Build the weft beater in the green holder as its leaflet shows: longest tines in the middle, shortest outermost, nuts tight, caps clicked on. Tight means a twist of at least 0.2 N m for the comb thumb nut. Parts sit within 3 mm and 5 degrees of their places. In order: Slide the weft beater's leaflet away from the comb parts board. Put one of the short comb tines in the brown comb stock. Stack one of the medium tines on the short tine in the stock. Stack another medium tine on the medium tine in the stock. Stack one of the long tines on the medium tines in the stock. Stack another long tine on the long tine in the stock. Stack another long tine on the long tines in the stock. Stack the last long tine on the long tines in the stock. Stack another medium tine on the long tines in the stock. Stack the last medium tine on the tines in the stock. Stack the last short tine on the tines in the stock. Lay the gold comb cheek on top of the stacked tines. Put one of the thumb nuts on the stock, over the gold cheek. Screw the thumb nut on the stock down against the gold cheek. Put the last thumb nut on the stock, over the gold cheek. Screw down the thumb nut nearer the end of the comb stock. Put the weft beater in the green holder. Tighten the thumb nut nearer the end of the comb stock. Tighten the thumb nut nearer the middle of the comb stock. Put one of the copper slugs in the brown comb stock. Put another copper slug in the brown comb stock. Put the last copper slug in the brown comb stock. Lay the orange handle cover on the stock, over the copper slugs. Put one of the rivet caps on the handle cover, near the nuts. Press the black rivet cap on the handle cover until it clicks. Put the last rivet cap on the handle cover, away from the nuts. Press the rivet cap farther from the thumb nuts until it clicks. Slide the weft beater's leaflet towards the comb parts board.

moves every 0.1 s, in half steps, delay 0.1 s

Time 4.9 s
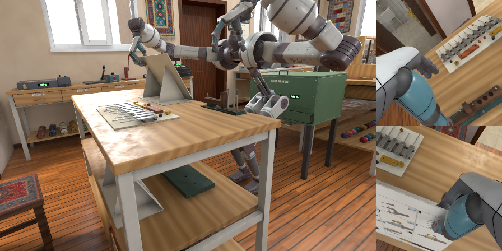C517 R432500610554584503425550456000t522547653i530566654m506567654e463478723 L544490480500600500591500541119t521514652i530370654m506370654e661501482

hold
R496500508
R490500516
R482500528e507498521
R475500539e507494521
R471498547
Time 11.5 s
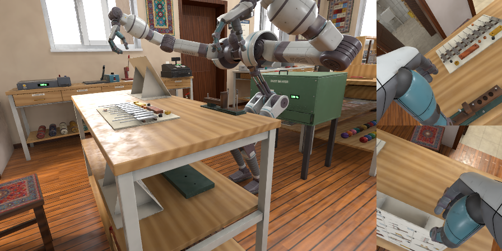C517 R388474653554584503426550456029t521533653i530583654m506583654e464464718 L544490480500600500591500541110t521514652i527371653m506395651e661501482

Lm502536454
hold
Lm501503491
Lm501501493
Lt500499500i500505501
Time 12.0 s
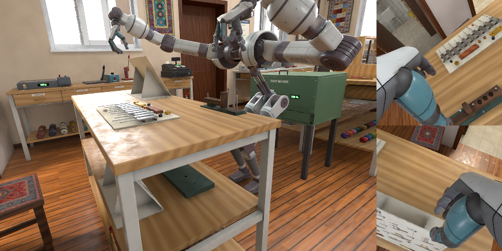C517 R388474653554584503426550456029t521533653i530583654m506583654e464464718 L544490480500600500591500541085t521514652i521371653m508446597e661501482

L489500496500504500500t500496501i500511502
L473502489499512498500t500493501i500513501
L451506481497522500500t500491501i500512501
L428510476497530500500t500490500i500510500
L413516473497536500500t500490500i500510500
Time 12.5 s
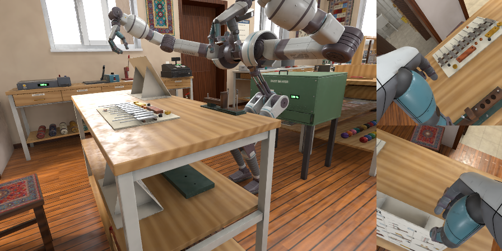C517 R388474653554584503426550456029t521533653i530583654m506583654e464464718 L537490477501600499595500530068t522505653i521387655m509446593e661493482

L409520474496538501500t500490500i500510500
L406526477497540503500t500490500i500510500e451378507
L405530480497540503500t500489500i500511500
L405536482497540503500t499489500i500511500
L405540485495540504500t500489500i501511500
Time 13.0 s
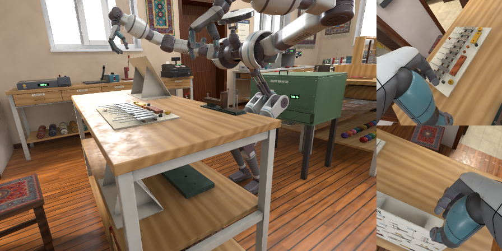C517 R388474653554584503426550456029t521533653i530583654m506583654e464464719 L513496471501600495600498496043t522488653i521404655m509446593e652457484

L404544491495540504500t500489500i501510500
L405548495495540504500t500490500i500505500
L405554498495540504500t500490500i500504500
R500500500 L405560501497540505500t500499500i500501500
L404562504498540504500t501493499i502511498m500500498
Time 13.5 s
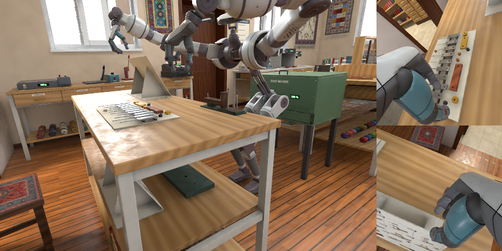C517 R388474653554584503426550456029t521533653i530583654m506583654e464464719 L489508469497600491592499462021t521472653i523416655m509446593e626448482

L406564505497540503500t500499500i500501500m499500500
L404564507495540504500t500496500
L404564507497538505500t500494499i500504499m499500500
L406562505497538505500t500501500i500498500m501500500
L407562504497538505500t500500501
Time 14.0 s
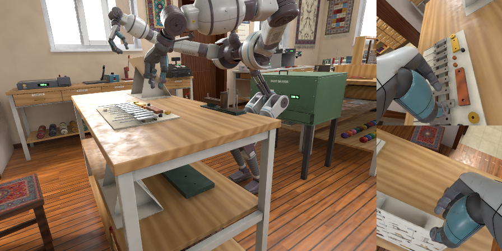C517 R388474653554584503426550456029t521533653i530583654m506583654e464463719 L464524471492599491573500432012t522466653i523421654m508446592e595455483

L414558506497536505500m500500501
L424550506497532503500t500499500e396570529
L443536503497524503500e421562524
L464526501497514503500e449546516
L483514498498508501500
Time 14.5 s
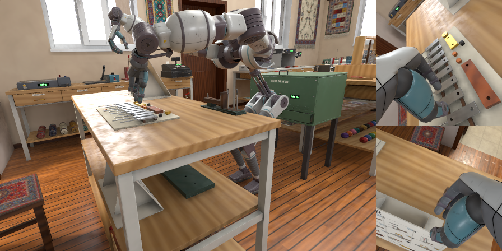C517 R388475653554584503426550456029t521533653i530583654m506583654e464463719 L444537472487599492551500414016t522467653i523417654m508446593e566471489

hold
hold
hold
L494516505i500499500e500514500
L489532506498498501500t500498500i500502500e499532496
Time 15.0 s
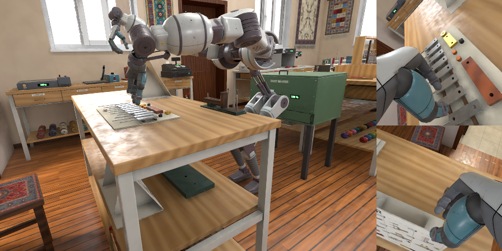C517 R388474653554584503426550456029t521533653i530583654m506583654e464464718 L443538472486599492549500413016t522467653i523417654m508446593e563474491

L491540505t500493499i500506499m500500499
L497534503t499499500i499499500m500500499
L498524501t500501500i500499500
L500520500t501491498i501508498m500500498
L500520500t500500501i500499500m500500501
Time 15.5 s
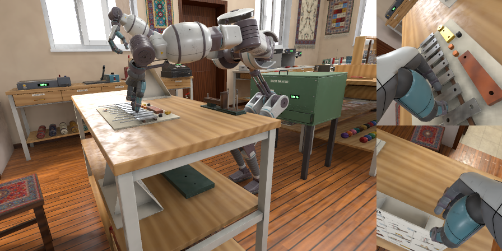C517 R388474653554584503426550456029t521533653i530583654m506583654e464463719 L441546473486599491550500413013t521465653i523418654m508446592e562480490

L500520500t500499500i500499500m500500501
L500514500t499505501i499496502
Lt500503500
Lt500498500i499499500
Lt501494499i501504499m500500497
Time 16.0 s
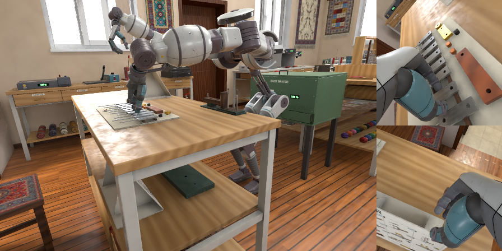C517 R388474653554584503426550456029t521533653i530583654m506583654e464463719 L442549473485599491550500413011t521465653i523420655m508446593e562481490

Lt500499500i500501500m500500501
Li500499500m500500501
Lt500495499i500503499m500500499
Lt501489497i501508498m500501496
Lt501487496i502512497
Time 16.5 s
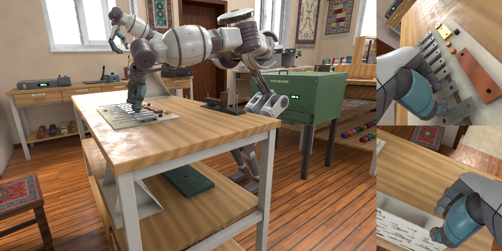C517 R388474653554584503426550456029t521533653i530583654m506583654e464463719 L442549473485599492550500413008t521462653i523420654m508446592e562481490

Lt501489497m500500496
Li502512497m500500496
Lm500500496
Lm500500496
L502500499m500500496
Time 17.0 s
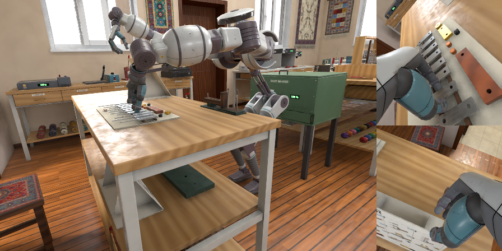C517 R388474653554584503426550456029t521533653i530583654m506583654e464463719 L441549473485599492550500414006t522460652i524421654m509446585e562481490

L502486499
L502468499m500499497
L513450500500494500500
L528444500500488500500
L556444498500476500500m500499498
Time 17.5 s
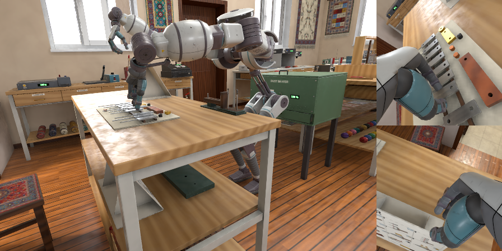C517 R388475653554584503426550456029t521533653i530583654m506583654e464463718 L443542473486599491553500415007t521460652i524421654m509445580e564478489

L577452499500466500500
L593452496500460500500
L597452498501458502500
L598454499501456502500
L601460500501456502500
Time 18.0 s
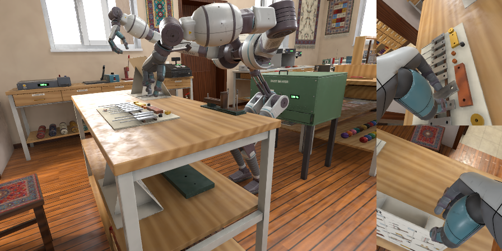C517 R388474653554584503426550456029t521533653i530583654m506583654e464463718 L462531472489598487574499433007t521460652i524421654m509444578e594467480

L600464498503456500500
L601470497502456499500
L600476498502454499500
L600480498500454500500
L600484498500454500500
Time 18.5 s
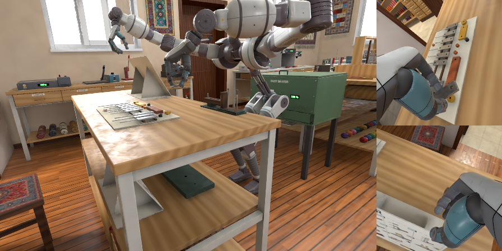C517 R388474653554584503426550456029t521533653i530583654m506583654e464463719 L490522471494598483596501472007t521460652i524421654m509444578e627464477

L601486497502456499500
L600490495502456499500
L600494495502454499500
L600496495500454497500
L600496495500454497500
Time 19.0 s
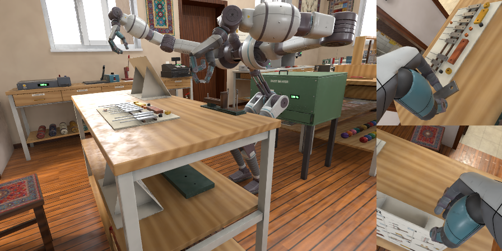C517 R388474653554584503426550456029t521533653i530583654m506583654e464463719 L514519470499599483600502508007t521460652i524421654m509444578e653479480

L600496495499454498500
L600498495499456498500
L589502494499460496500
L571510495499468496500e534544519
L544516497500480497500
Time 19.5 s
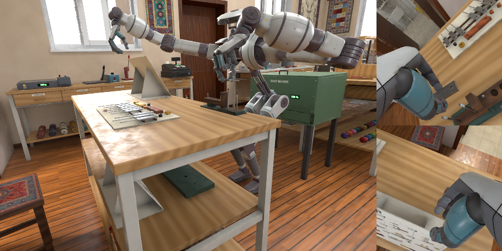C517 R388474653554584503426550456029t521533653i530583654m506583654e464463719 L541519469506599484588503548007t521460652i524421654m509444578e669502485

L522522498502490496500
L506514498
L502506499
L500500500499500498500
hold
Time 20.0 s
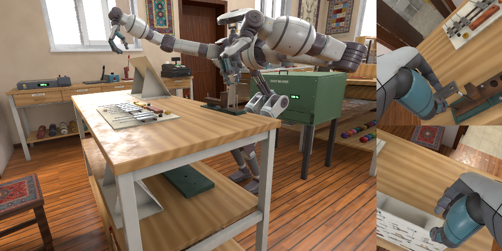C517 R388474653554584503426550456029t521533653i530583654m506583654e464463719 L545523469508599485584501554007t521460652i524421654m509444578e672506487

Lt502489497
hold
L502506499
L504514499503498500500
L504516499
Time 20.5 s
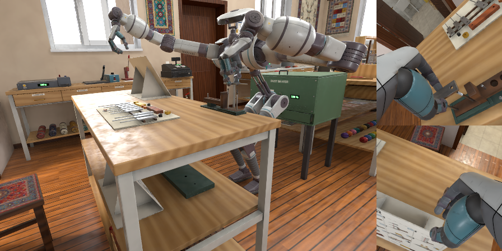C517 R388474653554584503426550456029t521533653i530583654m506583654e464463719 L546523469508598484584501554007t522460652i524421654m509444578e672506487

L503512497
L502506499
hold
hold
hold
L500504500503500500500
